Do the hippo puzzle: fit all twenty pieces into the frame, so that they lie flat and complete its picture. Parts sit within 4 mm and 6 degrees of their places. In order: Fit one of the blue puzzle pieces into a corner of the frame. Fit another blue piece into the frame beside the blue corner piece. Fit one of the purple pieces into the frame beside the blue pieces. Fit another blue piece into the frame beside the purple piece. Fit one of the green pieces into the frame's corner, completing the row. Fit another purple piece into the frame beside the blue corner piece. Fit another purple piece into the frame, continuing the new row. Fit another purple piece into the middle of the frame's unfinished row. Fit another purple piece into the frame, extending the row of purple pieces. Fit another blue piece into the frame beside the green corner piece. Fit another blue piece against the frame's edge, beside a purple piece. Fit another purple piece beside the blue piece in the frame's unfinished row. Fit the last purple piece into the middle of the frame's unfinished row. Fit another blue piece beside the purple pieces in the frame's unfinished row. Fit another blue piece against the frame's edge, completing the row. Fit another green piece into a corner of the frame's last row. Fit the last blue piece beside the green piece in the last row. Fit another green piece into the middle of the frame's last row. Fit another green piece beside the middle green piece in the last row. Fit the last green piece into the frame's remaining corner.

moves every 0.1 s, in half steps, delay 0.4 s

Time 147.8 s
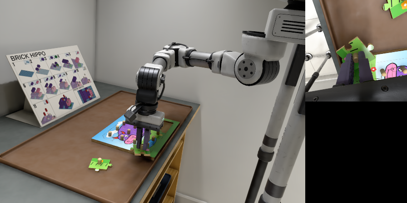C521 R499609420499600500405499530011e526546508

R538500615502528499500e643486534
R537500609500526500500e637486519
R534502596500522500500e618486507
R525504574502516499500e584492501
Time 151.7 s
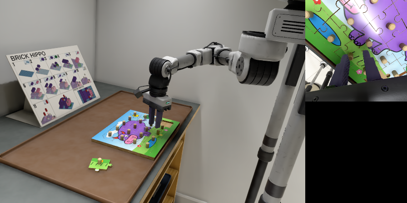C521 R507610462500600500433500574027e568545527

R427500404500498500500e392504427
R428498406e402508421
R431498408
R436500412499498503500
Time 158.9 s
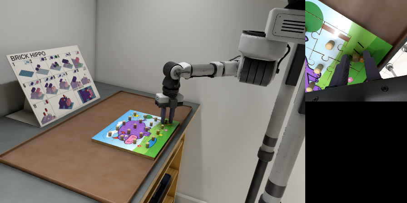C521 R523618490500600500592500539027e606556524

R498440508
R496434521e502474503
R494430541
R493424558
R491424571
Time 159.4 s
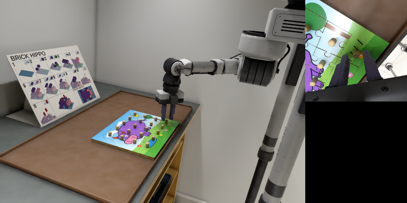C521 R523612490500600500592500539027e606554524

R489430576
R487438580
R489450579
R489462576e497446499
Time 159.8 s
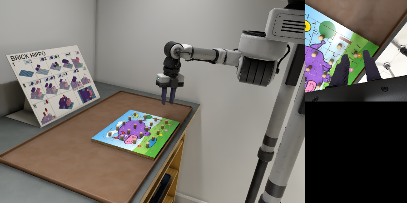C521 R522597500500600500592500539027e607546525

R489474572e497452499
R492484561
R493494544
R496498525
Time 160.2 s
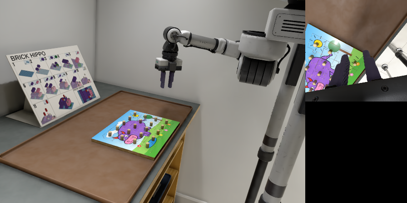C521 R520585515500600500592500539027e608539525

R499500510
hold
hold
hold
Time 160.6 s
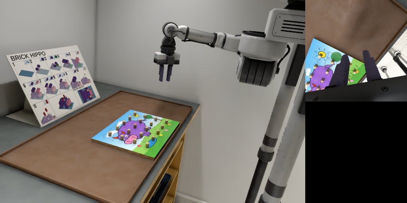C521 R518581528500600500592500539027e607532525

hold
hold
hold
hold
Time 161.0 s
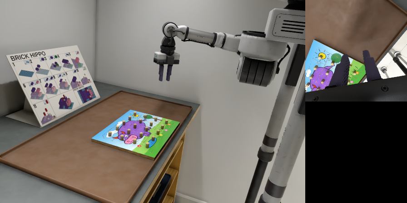C521 R518581529500600500592500539027e607532525

hold
hold
hold
hold
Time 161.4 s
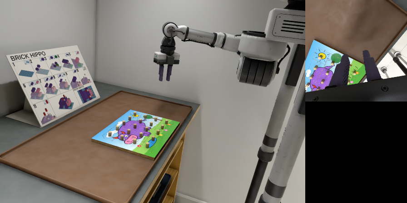C521 R518581529500600500592500539027e607532525

done
